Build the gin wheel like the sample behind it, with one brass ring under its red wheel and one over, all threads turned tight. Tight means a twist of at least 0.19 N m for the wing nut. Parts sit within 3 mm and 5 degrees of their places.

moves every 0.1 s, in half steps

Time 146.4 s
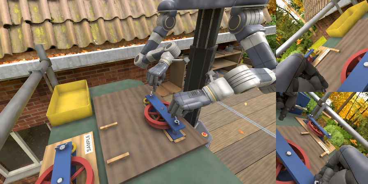C531 R516585392477594475436466431000t521545580i517548624m506544575r490540567l477539560e502576482 L529584340466594502594535496000t521456581i517452625m506456575r490460566l478462560e637567369

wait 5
L500498504
hold
hold
hold
R500508500 L500510502
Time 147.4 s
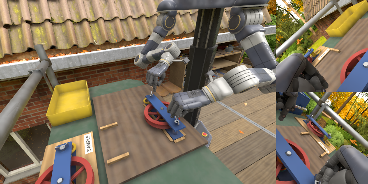C531 R516585392477594475436466431000t521545580i517548624m506544575r490540567l477539560e502576483 L529584341466594502594534496000t521456581i517452625m506456575r490460566l478462560e637567370

R500518498 L500520504
R502522500 L500522504
R502520502500498500500 L502518502
R498514498 L501514506
R495510492 L501510512
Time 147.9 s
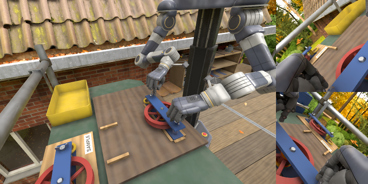C531 R516590391477594475437466430000t521545580i517548624m506544575r490540567l477539560e503577485 L529590341466594502594534496000t521456581i517452625m506456575r490460566l478462560e637569372

R493504489 L504504518
R487500487 L510500521
R477500490 L520498522
R469498495 L528498517e522506516
R467498510i499503501 L535498504
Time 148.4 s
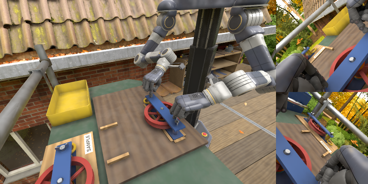C531 R510591388477594475437466430000t521545580i517547624m506544575r490540567l477539560e502576485 L534591346466594502594534496000t521456581i517450625m506456575r490460566l478462560e640572376

R471500525e490494535 L537500490
R484500536e492496541 L527500475i500502499
R498498540i500502501 L512498462i500503499
R516498536i500502501 L494498462
R531500527i500499500 L478498468
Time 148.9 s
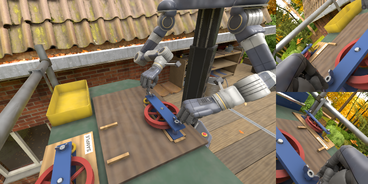C531 R509591397477594475437466430000t521545580i516554626m506544575r490540567l477539560e501576495 L537591338466594502594534496000t521456581i518454624m506456575r490460566l478462560e642570375

R539500510i500495499 L468500483
R540500494i501494498 L462500498
R532502476i501494498 L466500518498500500500i499497501
R518502466i501496499 L475500533
R500500464i500499500 L490498541i499497501e505508508
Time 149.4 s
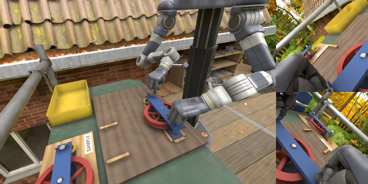C531 R517591392477594475437466430000t521545580i518546624m506544575r490540567l477539560e506579488 L529591340466594501594534496000t521456581i517452624m506456575r490460566l478462560e636569372

R482498468i500499500 L509498541e516510516
R468498479 L526498533
R461498494i500502500 L534498520
R463498514i500503501e487494528 L538500502
R471500529i500502501e490496539 L536500484i500502499
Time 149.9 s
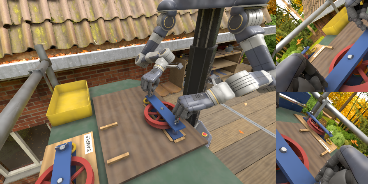C531 R508591390477594475437466430000t521544580i518546624m506544575r490540567l477539560e504577488 L536591345466594501594534496000t521456581i517450625m506456575r490460566l478462560e642572378

R486500538 L525500469
R505500542i500499500 L508498461
R522498534i499501500 L490498465i500501500
R535500522i499500500 L475500473i500502500
R539500506 L464500488
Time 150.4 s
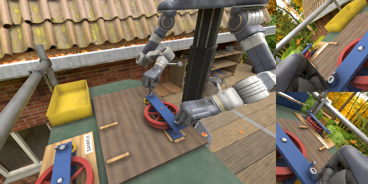C531 R512591398477594475437466430000t521544580i517548625m506544575r490540567l477539560e505578496 L535591336466594502594534496000t521456581i518455623m506456575r490460566l478462560e640569373

R539500490 L462498504i500499500
R527500473 L468498522i499497501
R514500464 L478500535i499495502e496502500
R494500464 L495500543
R477500470 L514498541
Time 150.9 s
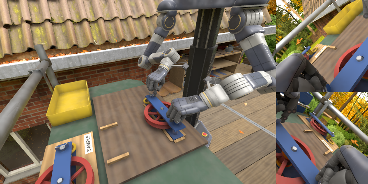C531 R515591390477594475437466430000t521544580i517546624m506544575r490540567l477539560e509580487 L529591343466594501594534496000t521456581i517450625m506456575r490460566l478462560e637569372

R464498484 L530498531
R460498500i499502500e483490514 L538500516
R464498520e487494530 L538500496i500502499
R475498533i499502501e498500540 L532498480
R492500539i499503501e507504542 L521498468i500503499
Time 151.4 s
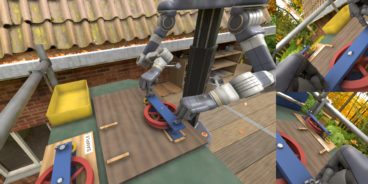C531 R507591393477594475437466430000t521544580i517548625m506544575r490540567l477539560e506579492 L538591343466594501594534496000t521456581i517451625m506456575r490460566l478462560e643572378

R510500539i499503501e508502535 L504498459
R526500531 L484500466i500502499
R536500518 L471500475
R538500500i500498499 L463500492
R536500484i500497499 L463498510i499497501
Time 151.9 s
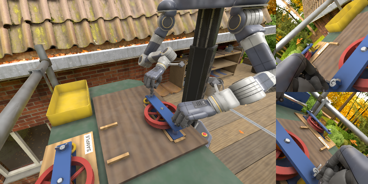C531 R513591398477594475437466431000t521544580i517550625m506544575r490540567l477539560e510581495 L533591336466594502594534496000t521456581i518456623m506456575r490460566l478462560e638568372

R527500471i500498499 L471498527i499496501
R510500463i500498500 L484500538i499496501e498504504
R490500465i500498500 L501500542i499496501
R473500473 L518498538i500501500
R463498490i499502501 L531498527i501504499
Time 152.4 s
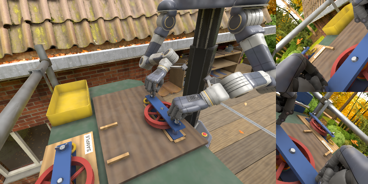C531 R513592388477594475437466430000t521544580i518544623m506544575r490540567l477539560e511581487 L531591345466594501594534496000t521456581i517450625m506456575r490460566l478462560e639570374

R460498506i499502501 L538500512i501506498
R468498524i499503501 L537500492i501507498
R480500534i499503501e501502542 L531498474i500503499
R496500541i499503501e504502540 L516498464i501505498
R512500539 L498500460
